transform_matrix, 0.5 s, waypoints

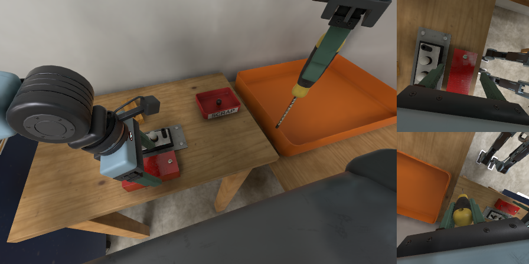R 362 -263 260, -2 -1 -100, -59 81 0, 31. L 381 32 64, 0 -32 -95, -100 0 0, 85. Base. Camera 198 -21 399, 56 -17 -81, -30 -96 0
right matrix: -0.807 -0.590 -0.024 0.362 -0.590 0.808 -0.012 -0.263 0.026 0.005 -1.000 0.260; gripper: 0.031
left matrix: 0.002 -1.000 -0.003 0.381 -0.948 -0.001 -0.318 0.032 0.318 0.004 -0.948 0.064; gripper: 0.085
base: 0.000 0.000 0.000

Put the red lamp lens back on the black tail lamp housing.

right matrix: -0.803 -0.596 -0.019 0.362 -0.595 0.803 -0.013 -0.263 0.023 0.001 -1.000 0.260; gripper: 0.000
left matrix: 0.005 -1.000 -0.002 0.381 -0.946 -0.004 -0.323 0.031 0.323 0.004 -0.946 0.030
